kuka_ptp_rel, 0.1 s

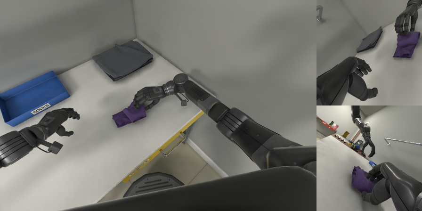R joints 40 16 -44 53 115 -74 -98, 459 -1 831, -9 61 -79, -11 78 62, 39, tips 15 20 124, 21 74 125, 4 74 125, -12 75 122, -27 77 109. L joints 0 75 -31 125 20 -31 50, 386 284 887, 24 -9 -97, -91 32 -26, 48, tips 15 -15 125, 21 -79 125, 4 -78 125, -13 -79 121, -27 -81 109. Torso joints 354. Base. Head -10 56. Camera 64 -11 1433, 54 -10 -83, -17 -99 0

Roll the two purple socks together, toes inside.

R: PTP_REL {A1 -0.01, A2 -0.20, A3 -0.03, A4 -0.17, A5 -0.08, A6 0.09, A7 -0.09}
R: GRIP(31.7)
R: SET_thumb({thumb_x 0.1, thumb_y 2.0, thumb_z 0.0})
R: SET_index({index_x 0.0, index_y -1.9, index_z 0.0})
R: SET_middle({middle_x 0.0, middle_y -1.9, middle_z 0.0})
R: SET_ring({ring_x 0.0, ring_y -1.9, ring_z 0.0})
R: SET_little({little_x 0.0, little_y -1.9, little_z 0.0})
